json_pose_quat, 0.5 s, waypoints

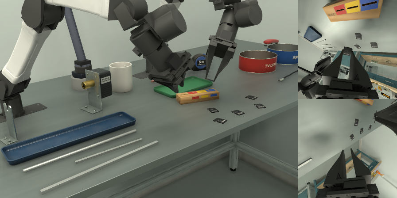R 494 -18 967, 24 56 -79, 5 81 59, 20. L 469 158 948, 12 -62 -77, 79 53 -30, 23. Camera 1061 -620 1256, -70 62 -36, 67 74 -4
{"right": {"position": [0.494, -0.018, 0.967], "rotation": [0.108, 0.062, 0.944, 0.304], "gripper": 0.020}, "left": {"position": [0.469, 0.158, 0.948], "rotation": [0.201, 0.402, 0.851, -0.270], "gripper": 0.023}}

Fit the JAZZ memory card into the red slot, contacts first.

{"right": {"position": [0.480, 0.065, 0.983], "rotation": [0.083, 0.053, 0.912, 0.399]}, "left": {"position": [0.461, 0.138, 0.967], "rotation": [0.260, 0.480, 0.769, -0.332], "gripper": 0.021}}
